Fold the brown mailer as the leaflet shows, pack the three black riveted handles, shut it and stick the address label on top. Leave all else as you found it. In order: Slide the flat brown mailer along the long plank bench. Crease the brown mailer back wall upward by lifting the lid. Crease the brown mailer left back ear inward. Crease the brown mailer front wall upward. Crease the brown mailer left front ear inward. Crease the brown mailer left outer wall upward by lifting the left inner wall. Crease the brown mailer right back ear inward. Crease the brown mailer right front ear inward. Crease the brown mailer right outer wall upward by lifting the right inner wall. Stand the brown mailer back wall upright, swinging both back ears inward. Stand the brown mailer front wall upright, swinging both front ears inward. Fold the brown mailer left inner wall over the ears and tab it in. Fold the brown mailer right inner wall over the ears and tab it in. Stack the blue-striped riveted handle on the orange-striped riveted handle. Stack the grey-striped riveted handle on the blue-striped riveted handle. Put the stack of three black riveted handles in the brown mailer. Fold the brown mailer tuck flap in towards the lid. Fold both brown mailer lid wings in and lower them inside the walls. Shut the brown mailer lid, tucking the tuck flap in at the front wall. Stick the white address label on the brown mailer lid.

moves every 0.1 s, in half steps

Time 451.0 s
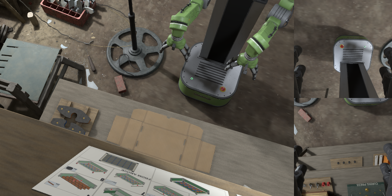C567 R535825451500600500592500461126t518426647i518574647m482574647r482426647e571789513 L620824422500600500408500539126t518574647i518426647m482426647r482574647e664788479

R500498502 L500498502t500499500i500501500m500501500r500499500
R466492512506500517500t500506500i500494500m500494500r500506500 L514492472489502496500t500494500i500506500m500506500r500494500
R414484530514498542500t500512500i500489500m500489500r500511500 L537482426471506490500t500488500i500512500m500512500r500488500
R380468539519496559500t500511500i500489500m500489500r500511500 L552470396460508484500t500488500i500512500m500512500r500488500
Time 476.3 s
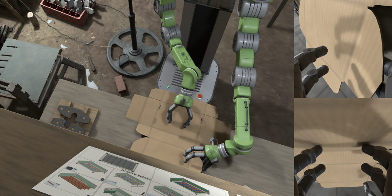C567 R536842358474556422595499468063t518460646i518538647m482539647r482460647e531823480 L546824306416550480552568449050t518533647i518467647m482467647r482533647e609789395

L514452542448548479500
Ri500505501 L515454544448548478500
Rt501501501 L519458548447546474500t500498499
L522466551447544472500
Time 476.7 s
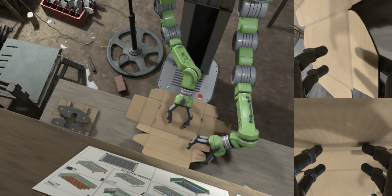C567 R536842358474556422595499468063t518460647i518539647m482539647r482460647e531823480 L550815315420558487538533413049t518532647i518467647m482467647r482534647e610792398

L523470555447542470500
Rt501501500i500505501 L523472559445540468500
Ri500506501 L528478567446538464500
Ri500506500 L536484576446534462500t501500500
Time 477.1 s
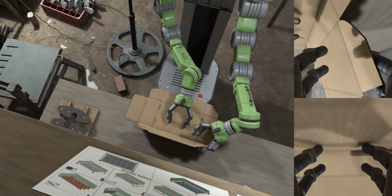C567 R536842358474556422595500468063t518460647i518539647m482539647r482460647e531822480 L557810328431570482514488402048t518532646i518467647m482467647r482534647e610799406

L543490585446532462500r500498500
Ri500506500 L546498590448532461500
L547510600457528458500
L548522606467524456500
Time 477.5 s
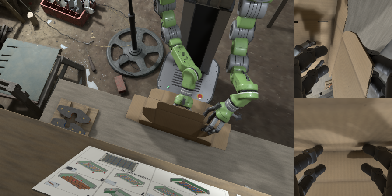C567 R536842358473556422595500468063t518461647i518540646m482539647r482460647e531822480 L567810347447578468485454412049t519532646i518467647m482467647r482534647e611810423

Ri500506501 L544536601474516461500t499501500r500497500
L533542584481510470500
Rt501499500 L520532550491504483500
Rt501499499 L503512508504500497500r500496499
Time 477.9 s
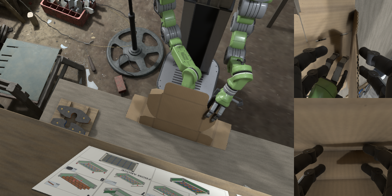C567 R536842358473556422595500468063t518461647i518540647m482539647r482460647e531822479 L573816361459582460472447420049t518533646i518467647m482467647r482534647e612818439

L478482451517496516500
L460460407527492532500
L448462384537482543500
L446476381546474548500
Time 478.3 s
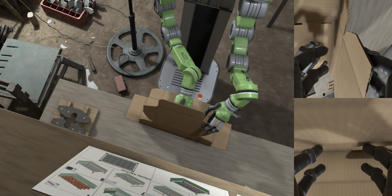C567 R536842358474556422595499468063t519460646i518540647m482539647r482460647e531823480 L564810342443578474490462408050t518533646i518467647m482467647r482532646e611808423

Rt500499501 L447492393550468547500r500499500
L454504410553464541500
Ri500506501 L460514423554462536500r500501500
L463520431556460534500
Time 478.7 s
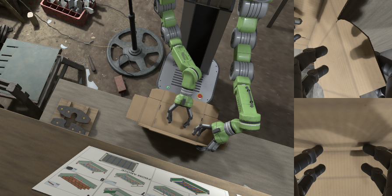C567 R536842358474556422595499468063t518461646i518540647m482539647r482460647e531822480 L554811324427568487519501402050t518533646i518467647m482467647r482531646e610796406

L468524438556458534500r500502500
Rt501498500 L479526444551460531500
Ri500506500 L514522455535472519500
L549516464517488506500
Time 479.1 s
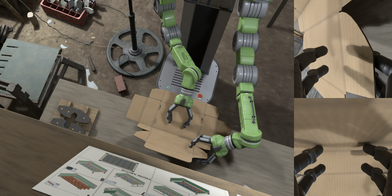C567 R536842358474556422595499468064t518461646i518540647m482539647r482460647e531822480 L553815314419558490536534413050t518533646i518467647m482467647r482533646e611789397

L576510470503500493500
Rt501497501 L579506476499506490500
L552502486499504492500
L519500495499502496500
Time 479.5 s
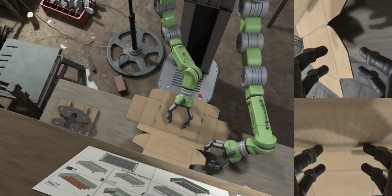C567 R536842358473556422595500468064t519461647i518540646m482539647r482460647e531822480 L567817309422562492535533412050t518533646i518467647m482467647r482533646e617781392

Rt500497501i500506501
L496500503
hold
Rt501497500i500505501
hold
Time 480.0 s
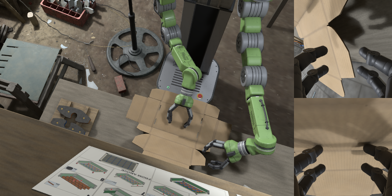C567 R536842358473556422595500468065t518460647i518541647m482539647r482460647e531822480 L567817309422562492535533412050t518533646i518467647m482467647r482533646e617781392

hold
L498500500
hold
Rt501497500i500505501 L498500500
hold
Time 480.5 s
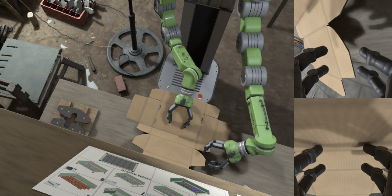C567 R536842358474556422595500468065t518460647i518540647m482539647r482460647e531822480 L567817309422562492535533412050t518533646i518467647m482467647r482533646e617781391

hold
hold
R493502505516500496500 L512500512490512485500t500495500i500505500m500505500r500495500
R484488504529500492500 L524502523482526472500t500490500r500490500
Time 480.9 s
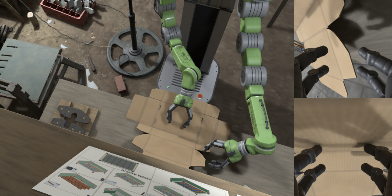C567 R535842359475562426595500468069t519458647i518543647m482539647r482460647e531822479 L568817310426567493532526409046t518531646i518469647m482469647r482531646e617781392

R477488508541500488500t501499499i500503500 L529502528479532465500t500495500i500505500m500505500
R471490510546500485500t500503499i500495499m500496499r500504499 L529502530479532465500t500495500i500505500m500505500r500496500
R468496513552500482500t499510499i500486498m500488499r500512499 L529500532479532465500t500497500i500505500m500505500r500497500
R467498511552500482500t499502500i500498499m500501500r500499500 L529502530480534465500t500498500i500503500m500503500r500498500
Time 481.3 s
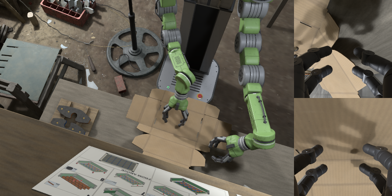C567 R530841361483585450595500468058t519463646i518537646m482533646r482467646e531813467 L575818316444582496514505401033t518524646i518475647m482475647r482524646e615782394

R467500509552498482500i500501500 L529502530480534465500t500491497i500513496m500513496r500486496
R465502509550500482500i500504501 L527504530480532465500t500498500i500503500m500503500r500498500
R467506509546500483500i500501500 L527504530479532465500t500493498i500511497m500511497r500491497
R473512510540500486500 L529504530479534465500t500504502i500495502m500495502r500507502
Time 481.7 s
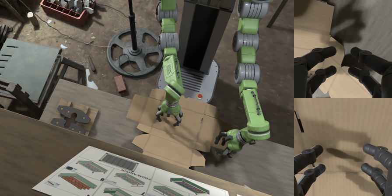C567 R523843363495598482595499468064t518461646i518540647m482539646r482460646e527800451 L582820321465593493490489401019t518518645i518483645m482483645r482516644e612785398

R483522509525500490500 L529502532480534465500
R495526505510500497500 L527502530481530466500
R501520504 L517502522489518479500r500503501
Rt500499501e500518498 L505502509497508492500i500499500m500499500e496504503
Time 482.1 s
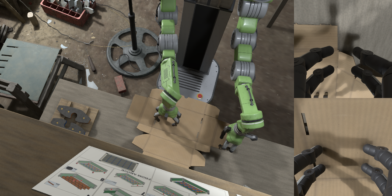C567 R522844364498599490595499468063t518461646i518540646m482540646r482460646e525796446 L587820326481597487471482406029t518522647i518477647m482477647r482523646e610791403

Ri500500501
hold
L493502495
Rt500499501 L473532480500502498500
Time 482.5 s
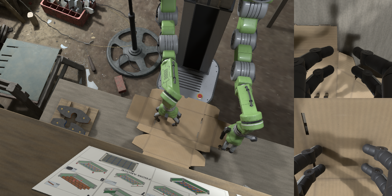C567 R522844363498599490595499468063t518460646i518539646m482540646r482460646e525796445 L587821325481597488470482406029t518523647i518477647m482477647r482523646e609791403

L452562463
R499520504t500499501i500501501 L450580465508504499500
L461576480514504498500
L464560501518504499500
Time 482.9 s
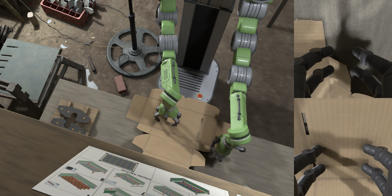C567 R522844363498599490595499468063t518460646i518540646m482540646r482460646e525796445 L578837319482598496467490406030t518523647i518477647m482477647r482523646e605790397

Rt500499501 L464540518517502504500
Ri500502501 L473518534515502506500
Ri500502502 L487504548511502508500e503524518
L498494557509502509500e511540531
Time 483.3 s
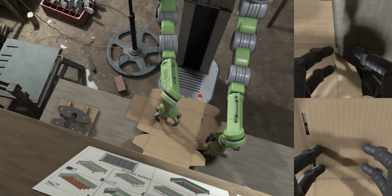C567 R522844363498600490595499468063t518461647i518540646m482540646r482460646e525796445 L573840327478597506466498406030t518523647i518477647m482477647r482524647e603790397

L505488562507500507500
L498486565505500507500
L483486563
Rt500498501 L464488556503502504500r500496499
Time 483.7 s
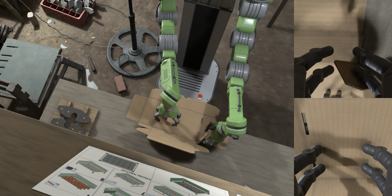C567 R522844363498599490595499468063t518460647i518539647m482540646r482460646e525796445 L572837340474596508466498406030t518523647i518477647m482477647r482526647e605798406

L450490544
Ri500503501 L437498528502502498500r500495499
L435506514501500496500
L457508509498498498500
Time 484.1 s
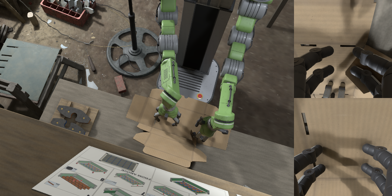C567 R522844363498599490595499468063t518460647i518539647m482540646r482460646e525796445 L560837345475596508466499406030t518523647i518477647m482477647r482521646e600799410

Ri500503500 L487500510493498505500
Ri500503500 L528482524488496514500
L555462542484494517500r500501501
L559454570471492508500r500502501
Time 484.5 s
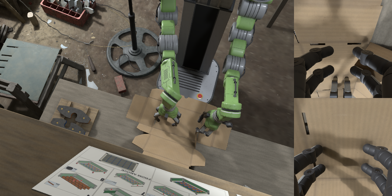C567 R522844363497600491595499468063t519460647i518540646m482540646r482460646e525796445 L566832351467594497470486406030t518523647i518477647m482477647r482521646e605804418

Rt500497500 L544452592459492496500
L515468613455492487500
L488488623459494484500r500501500
Ri500504501 L470508626463496485500
